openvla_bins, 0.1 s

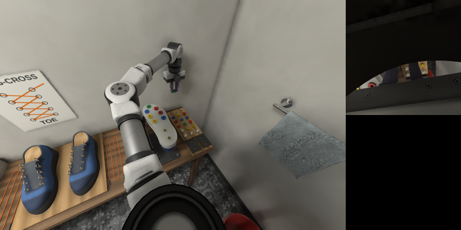R 8 -152 748, 0 69 72, 90 -31 30, 20. Base. Camera 636, 0 -70 -72

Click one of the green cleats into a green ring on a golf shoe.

111 136 120 128 128 128 1 128 128 128
